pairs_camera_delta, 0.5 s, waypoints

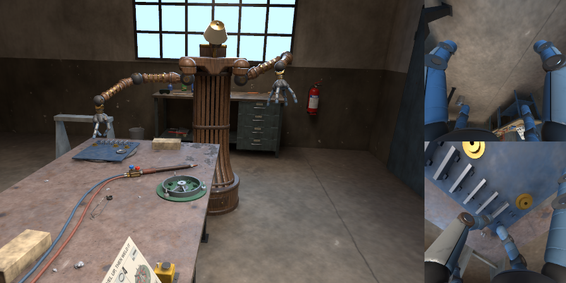R -915 -60 2449, -2 95 31, -100 -4 7, 16, tips 0 -18 179, 146 0 157, 0 17 179, -146 0 157. L 539 -300 2290, 5 100 -1, 53 -2 85, 195, tips 0 110 179, 110 0 179, 0 -110 179, -110 0 179. Base. Camera 1571, 3 -95 -31

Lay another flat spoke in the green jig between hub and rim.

R: position x=-1 y=+46 z=+15 rotation rx=+0.1 ry=+0.3 rz=+0.6 grip=-1 index index_x=-1 index_y=+0 index_z=+0 middle middle_x=+0 middle_y=+0 middle_z=+0 ring ring_x=+0 ring_y=+0 ring_z=+0 | L: position x=+0 y=+0 z=+0 | base forward=+0 left=+0 turn_left=+0.0
